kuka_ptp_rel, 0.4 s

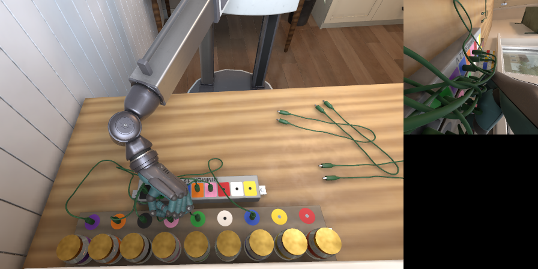R joints 18 79 289 61 -59 -148, 916 -133 50, 77 -3 -64, 4 100 0, 2, tips 17 32 104, 18 63 105, 6 34 82, -8 30 73, -18 31 66. Torso joints 609. Base. Camera 1026 -17 582, -55 -11 -83, -12 99 -5

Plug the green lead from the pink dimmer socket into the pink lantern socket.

PTP_REL {A1 0.38, A2 0.59, A3 -19.1, A4 -0.26, A5 -0.61, A6 0.39}
GRIP(7.6)
SET_thumb({thumb_x 0.1, thumb_y 0.2, thumb_z -0.5})
SET_index({index_x -0.6, index_y -0.4, index_z -0.4})
SET_middle({middle_x 0.2, middle_y 0.0, middle_z 1.1})
SET_ring({ring_x -0.7, ring_y 0.9, ring_z 4.6})
